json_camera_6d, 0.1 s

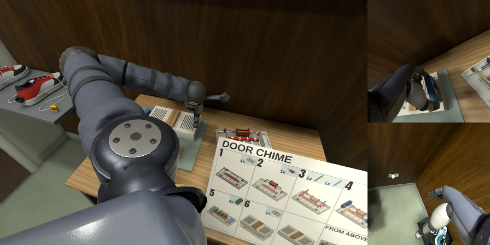R 623 206 87, 0 71 71, 93 -25 25, 96, tips 15 -12 123, 21 106 124, 4 106 125, -13 107 122, -28 104 102. L 55 -27 763, 0 71 71, -7 71 -70, 52, tips 15 -2 124, 16 -93 127, 7 -45 63, -10 -43 56, -22 -42 51. Head 69 45. Camera 1409, 0 -71 -71
{"right": {"position": [0.623, 0.206, 0.087], "rotation": [-0.360, -0.660, 0.659, 0.933, -0.255, 0.254], "gripper": 0.096, "thumb": [0.015, -0.012, 0.123], "index": [0.021, 0.106, 0.124], "middle": [0.004, 0.106, 0.125], "ring": [-0.013, 0.107, 0.122], "little": [-0.028, 0.104, 0.102]}, "left": {"position": [0.055, -0.027, 0.763], "rotation": [0.997, 0.052, -0.049, -0.071, 0.706, -0.705], "gripper": 0.052, "thumb": [0.015, -0.002, 0.124], "index": [0.016, -0.093, 0.127], "middle": [0.007, -0.045, 0.063], "ring": [-0.010, -0.043, 0.056], "little": [-0.022, -0.042, 0.051]}, "head": [1.203, 0.786]}

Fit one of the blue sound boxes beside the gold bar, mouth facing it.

{"right": {"position": [0.624, 0.206, 0.088], "rotation": [-0.360, -0.661, 0.659, 0.933, -0.254, 0.255], "gripper": 0.096, "thumb": [0.015, -0.012, 0.123], "index": [0.021, 0.106, 0.124], "middle": [0.004, 0.106, 0.125], "ring": [-0.013, 0.107, 0.122], "little": [-0.028, 0.104, 0.102]}, "left": {"position": [0.113, -0.009, 0.747], "rotation": [0.998, 0.050, -0.046, -0.067, 0.705, -0.706], "gripper": 0.037, "thumb": [0.016, -0.026, 0.123], "index": [0.015, -0.076, 0.129], "middle": [0.007, -0.045, 0.063], "ring": [-0.011, -0.042, 0.056], "little": [-0.021, -0.041, 0.051]}, "head": [1.201, 0.786]}
